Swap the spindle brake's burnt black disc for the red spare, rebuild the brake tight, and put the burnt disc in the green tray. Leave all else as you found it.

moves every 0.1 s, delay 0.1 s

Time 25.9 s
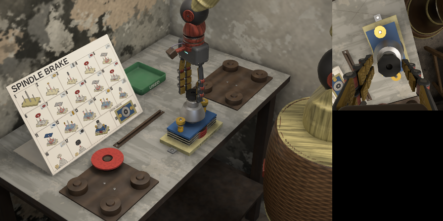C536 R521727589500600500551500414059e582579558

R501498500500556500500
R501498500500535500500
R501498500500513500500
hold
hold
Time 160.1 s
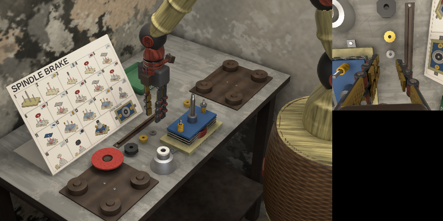C536 R491745588500600500420500560034e556596563

R539478476
R538487476
R531494480
R519502488
R508507496
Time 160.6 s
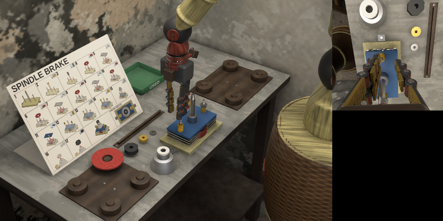C536 R509736577500600501420499560029e572585555

R503506499
hold
hold
hold
hold
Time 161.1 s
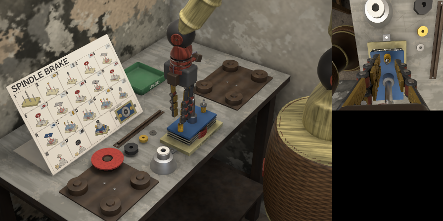C536 R511738576500600500420500560029e572585555

hold
R501504501
R501510501
R501518501
R501521501
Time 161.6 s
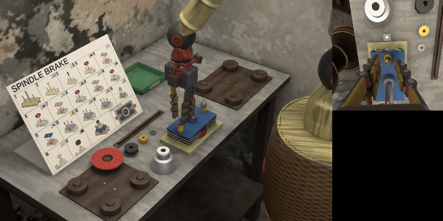C536 R511740576501600500420500560029e570587556

R501519500
R501513500
R502506500
R502501500
hold
